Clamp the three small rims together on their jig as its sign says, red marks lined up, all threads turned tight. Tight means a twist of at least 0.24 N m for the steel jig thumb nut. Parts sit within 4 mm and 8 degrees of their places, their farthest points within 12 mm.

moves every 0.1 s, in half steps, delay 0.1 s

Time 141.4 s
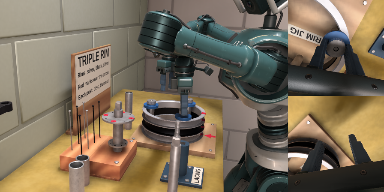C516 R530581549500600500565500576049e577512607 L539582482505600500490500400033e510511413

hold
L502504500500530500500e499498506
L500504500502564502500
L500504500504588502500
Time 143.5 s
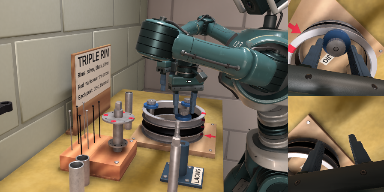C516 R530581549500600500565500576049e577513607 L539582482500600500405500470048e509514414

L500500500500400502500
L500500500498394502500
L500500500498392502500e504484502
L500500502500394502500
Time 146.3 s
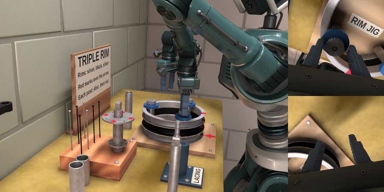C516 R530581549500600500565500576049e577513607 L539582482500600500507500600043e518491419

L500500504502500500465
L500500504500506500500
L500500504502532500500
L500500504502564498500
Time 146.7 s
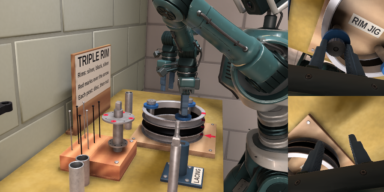C516 R530581549500600500565500576049e577513607 L539582482500600500511500599034e517492419

L500500502502588498500
L500500502502600498500e487524492
L500500502502606496500
L500500502504608497500e491524491
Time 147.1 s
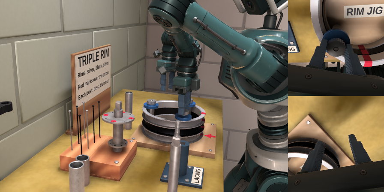C516 R530581549500600500565500576049e577512607 L539582482499600499568501573034e515497418

L500500502504606497500
L500500502502606496500
L500502502503606494500e491524493
L500502502503606494500
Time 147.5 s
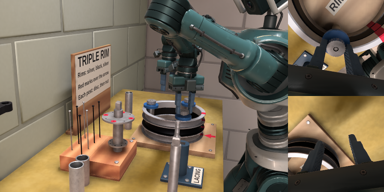C516 R530581549500600500565500576049e577513607 L539582482499600499600501504034e513501416

L500502502503606494500
L500502502501606494500
L500502502501606494500e493518495
L500502500500606496500
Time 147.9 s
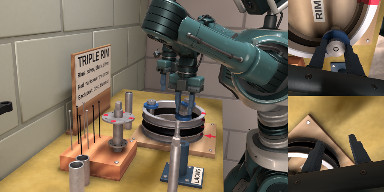C516 R530581549500600500565500576049e577513607 L539582482499600500574501433034e511505415

L498502500500608496500
L498502500500608496500e496516500
L498502502500606496500
L498502502500606498500
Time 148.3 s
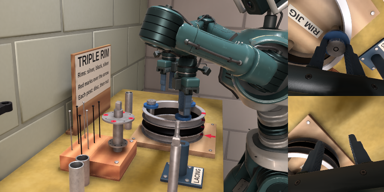C516 R530581549500600500565500576049e577513607 L539582482500600501515501401034e510508414

L498502502500606498500
L498502502500606498500e494516499
L498502502502606496500
L498502502502604496500e497512496
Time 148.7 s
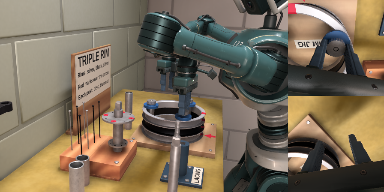C516 R530581549500600500565500576049e577513607 L539582482499600499434499425034e509512414

L498502502502596496500
L498502502502580498500
L498502502502548498500
L500502502502518498500
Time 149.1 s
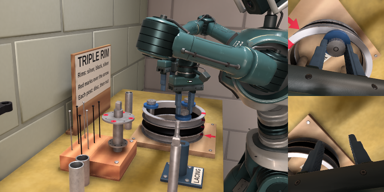C516 R530581549500600500565500576049e577512607 L539582482499600499402499479034e508514414

hold
hold
L498502502500500498514
hold
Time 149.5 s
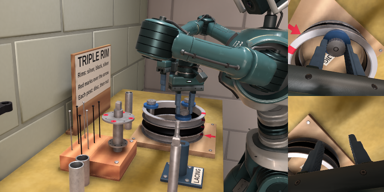C516 R530581549500600500565500576049e577512607 L539582482499600500402499482034e508515414

hold
hold
L502500498500482500500
L502500500500450500500
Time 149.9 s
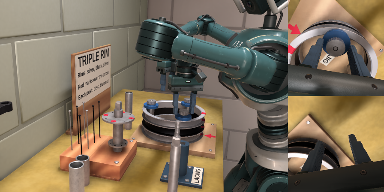C516 R530581549500600500565500576049e577512607 L539582483500600500402500481048e508515414

L500500500500422502500e504486499
L500500500500404502500
L500498500498396502500
L500500500498394502500e504482502
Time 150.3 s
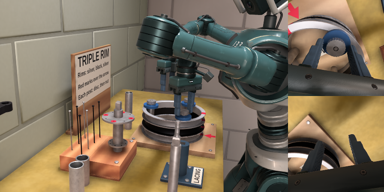C516 R530581549500600500565500576049e577513607 L539582482500600500429500430048e509512414

L500500500498394502500
L500500500500394502500
L500500500500392502500e507484505
L500500500498392502500
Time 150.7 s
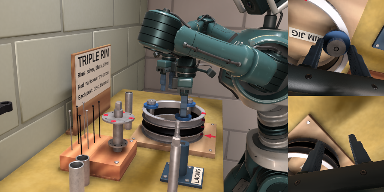C516 R530581549500600500565500576049e577513607 L539582482500600500488500401048e510510414

L500500500498394502500
L500500502498394502500
L500498500498392502500e507478505
L500498500498392504500
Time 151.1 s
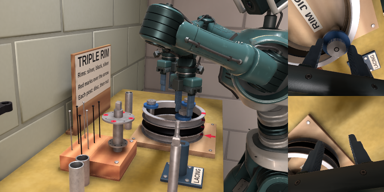C516 R530581549500600500565500576049e577513607 L539582482500600500562500421048e511507415

L502500500500394504500
L502502500500394502500
L500500500500394502500e510478503
L500500500498392502500
